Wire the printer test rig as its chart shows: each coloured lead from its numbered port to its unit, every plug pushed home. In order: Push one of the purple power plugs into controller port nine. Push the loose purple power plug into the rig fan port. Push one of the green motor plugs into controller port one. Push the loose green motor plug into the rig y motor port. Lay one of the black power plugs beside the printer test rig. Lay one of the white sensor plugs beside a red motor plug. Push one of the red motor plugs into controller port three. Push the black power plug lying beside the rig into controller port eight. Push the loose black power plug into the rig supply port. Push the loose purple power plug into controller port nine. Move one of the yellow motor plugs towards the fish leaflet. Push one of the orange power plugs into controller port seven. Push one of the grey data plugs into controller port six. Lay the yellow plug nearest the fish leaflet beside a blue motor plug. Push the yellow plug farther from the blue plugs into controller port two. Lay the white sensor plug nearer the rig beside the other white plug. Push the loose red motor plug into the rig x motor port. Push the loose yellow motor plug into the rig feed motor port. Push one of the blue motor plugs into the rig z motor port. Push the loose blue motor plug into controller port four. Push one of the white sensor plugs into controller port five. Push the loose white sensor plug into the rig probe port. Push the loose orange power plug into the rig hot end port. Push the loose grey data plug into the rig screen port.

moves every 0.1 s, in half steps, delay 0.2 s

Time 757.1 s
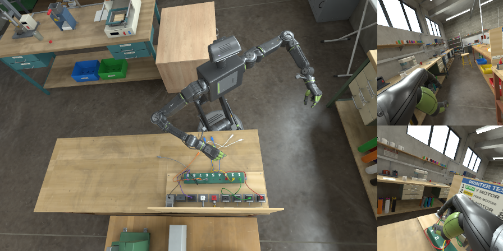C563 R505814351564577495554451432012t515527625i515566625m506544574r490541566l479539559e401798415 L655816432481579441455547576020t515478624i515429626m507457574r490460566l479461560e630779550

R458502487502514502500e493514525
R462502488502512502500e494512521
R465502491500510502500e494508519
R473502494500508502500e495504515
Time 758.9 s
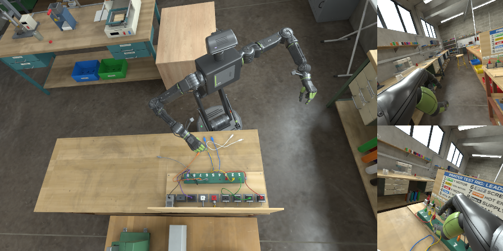C563 R477815368559578482539452421012t515527625i515566625m506544574r490541566l479539559e391804452 L647815441477578442461547579020t515478624i515429626m507457574r490460566l479461560e631779561

hold
hold
hold
hold
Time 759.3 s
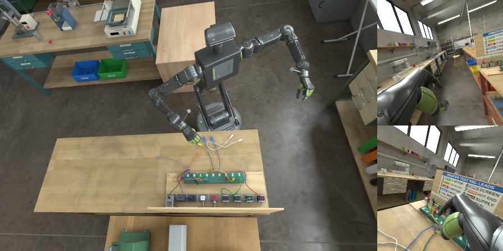C563 R472815378558579480536453420012t515527625i515566625m506544574r490541566l479539559e388802464 L644816445475578443464547581020t515478624i515429626m507457574r490460566l479461560e634779563

hold
hold
hold
hold
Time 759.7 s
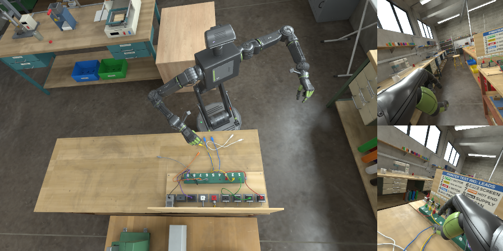C563 R472815377559578480536453420012t515527625i515566625m506544574r490541566l479539559e388803464 L644816444475579443464547581020t515478624i515429626m507457574r490460566l479461560e633779564

hold
R496518509501506504500t500499500i500502500
R494534519504514509500
R493540525508522512500i500501500
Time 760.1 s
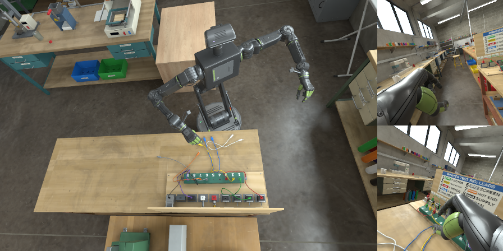C563 R472816377558579480536453419013t515527625i515566625m506544574r490541566l479539559e388803465 L644816444475579443464547581020t515478624i515429626m507457574r490460566l479461560e633779564

R493540523509528516500
R492540519510530519500
R492540517513530517500
R492540517513530517500
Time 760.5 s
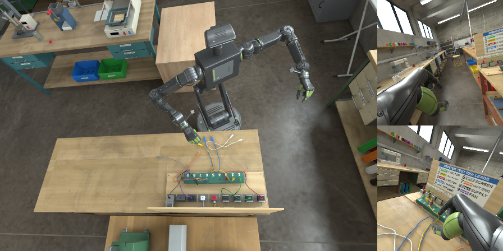C563 R470824381548584476527460412014t515526625i515567625m506544574r490541566l479539559e389807469 L644816444475579443464547581020t515478624i515429626m507457574r490460566l479461560e633779564

R494540519513530517500e508508483
R492540519515530517500e507500475
R492540517515528517500
R492540517515528515500
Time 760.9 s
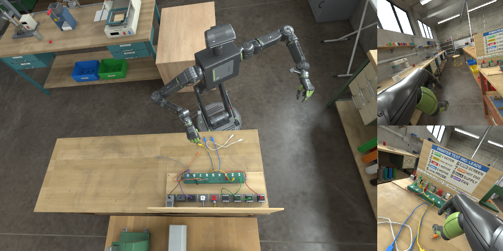C563 R468835385529593476508472404014t515526625i515567625m506544574r490541566l479539559e391812466 L644816444475579443464547581020t515478624i515429626m507457574r490460566l479461560e633779564

R492542517517528516500
R492542517520528514500
R490542516520528514500
R491542514520528512500
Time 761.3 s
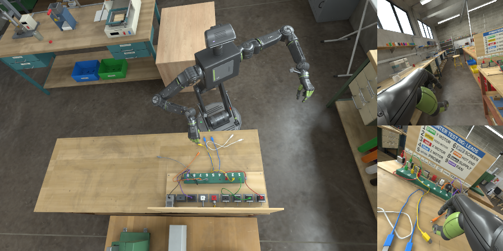C563 R466844389514598483490484402014t515526625i515567625m506544574r490541566l479539559e396814459 L644816444475579443464547581020t515478624i515429626m507457574r490460566l479461560e633779564

R494544511520528512500
R496544507516522510500
R499542504513516507500
R500526502507508504500
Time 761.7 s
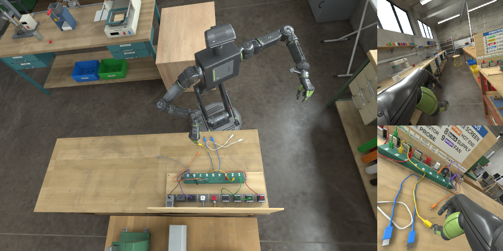C563 R464852392504600494473495404014t515526625i515567625m506544574r490541566l479539559e402821455 L644816444475579443464547581020t515478624i515429626m507457574r490460566l479461560e633779564

R498510502
R498500502500500500500
hold
R500500500
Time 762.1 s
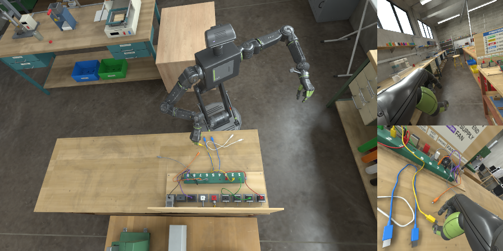C563 R464858392500600500466500406014t515526625i515567625m506544574r490541566l479539559e406825453 L644816444475579443464547581020t515478624i515429626m507457574r490460566l479461560e633779564

R502510490500502500500
R504520482500504500500
R501526484
R500528492500502500500
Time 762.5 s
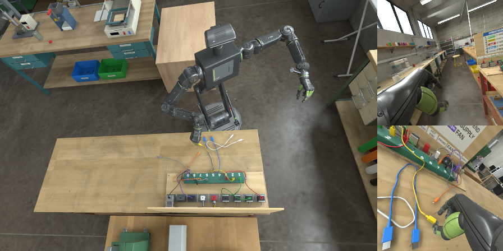C563 R465861390500600500464500407014t515526625i515567625m506544574r490541566l479539559e408827453 L644816444475579443464547581020t515478624i515429626m507457574r490460566l479461560e633779564

R498526500500502500500
R498518502
R497508504
R498502502
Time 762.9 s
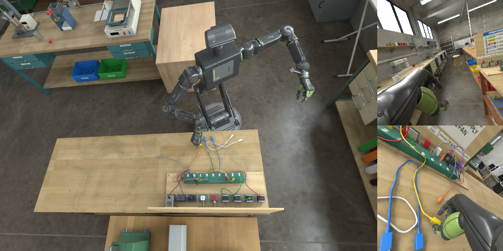C563 R465866389500600500463500407014t515526625i515567625m506544574r490541566l479539559e409829453 L644816444475579443464547581020t515478624i515429626m507457574r490460566l479461560e633779564

hold
hold
Rt500506500i500495500
R500498502
Rt500506500i500495500
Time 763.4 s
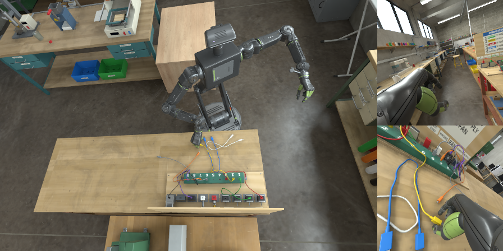C563 R465867389500600500463500407014t515526625i515567625m506544574r490541566l479539559e409829454 L644816444475579443464547581020t515478624i515429626m507457574r490460566l479461560e633779564

Rt500505500i500495500
Rt500505500i500495500
Rt500505500i501495500
Rt500502500i500498500
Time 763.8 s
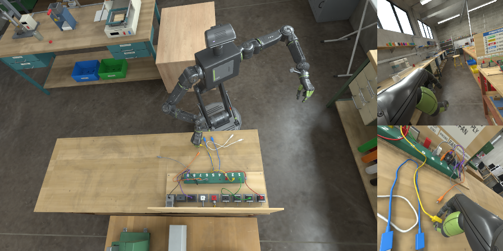C563 R465867389500600500463500407003t515534625i515561626m506544574r490541566l479539559e409829454 L644816444475579443464547581020t515478624i515429626m507457574r490460566l479461560e633779564

Rt501507498i501493498m500500499r500500499l500500499
Rt501513495i502487495m500500497r500500497l500500497
Rt502517493i503483493
Rm500500497r500500497l501500497
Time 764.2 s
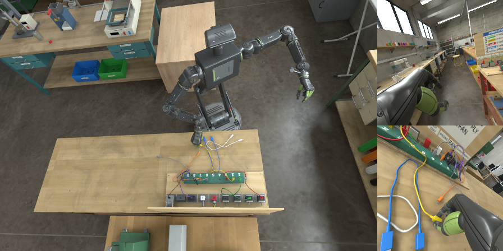C563 R465867389500600500463500407000t515536625i516559626m506544573r490541566l479539559e409829454 L644816444475579443464547581020t515478624i515429626m507457574r490460566l479461560e633779564

Rt502518494i503483494m500500497r500500497l501501498
Rm500500497l501501498
Rm500500497r500500497l500500498
hold
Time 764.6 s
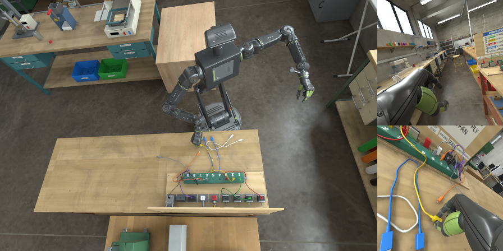C563 R465867389500600500463500407000t515536624i516558625m506544569r490540562l479540555e409829454 L644816444475579443464547581020t515478624i515429626m507457574r490460566l479461560e633779564

Ri503483493m500500497r500500497l500500498
hold
Rm500500497r500501498l500501498
hold
hold
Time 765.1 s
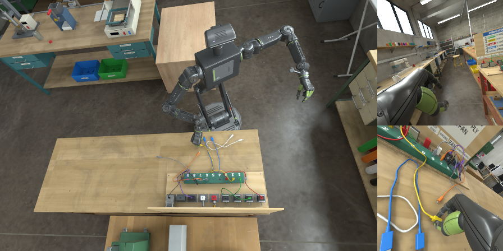C563 R465867389500600500463500407000t515536624i517558626m507544566r490540558l479540553e409829454 L644816444475579443464547581020t515478624i515429626m507457574r490460566l479461560e633779564

Rm500501498r499501499l500501499
R498494500
R498488500e495492493
R498480502r500501499
R498474502
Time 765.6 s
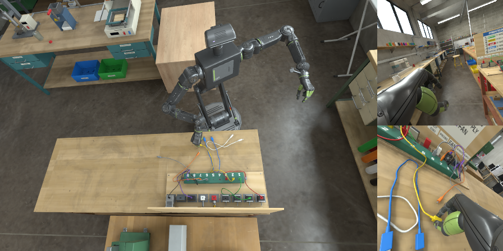C563 R465866389500600500463500407000t515536624i517558626m507545562r490542556l478542551e409828453 L644816444475579443464547581020t515478624i515429626m507457574r490460566l479461560e633779564

R498466502
R500464502
R500476502
R498490500
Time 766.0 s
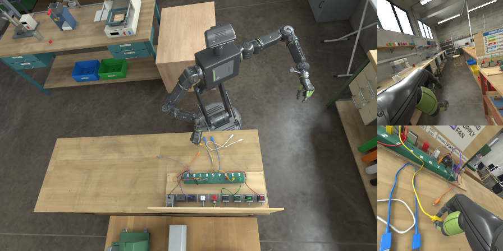C563 R465860389500600500463500407000t515536624i517558626m507545562r490542556l478542551e408827452 L644816444475579443464547581020t515478624i515429626m507457574r490460566l479461560e633779564

hold
hold
hold
hold
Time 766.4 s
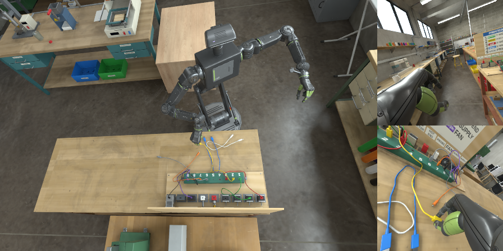C563 R465858389500600500463500407000t515536624i517558626m507545562r490542556l478542551e409827451 L644816444475579443464547581020t515478624i515429626m507457574r490460566l479461560e633779564

hold
R494500501507508497500t503520492i503481492r500501500
R488500500513514497500t503522491i503479491
R484500497517522495500t504523491i503478490
R482502496522526492500
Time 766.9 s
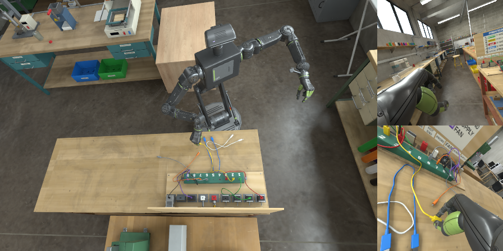C563 R464858389501600503460503408000t515537624i518558626m507545562r490543556l478542551e409827451 L644816444475579443464547581020t515478624i515429626m507457574r490460566l479461560e633779564

R482502498524528491500
R482502498524528491500e512494480
R482502498523530488500e497478477
R482502498523530486500e488470477
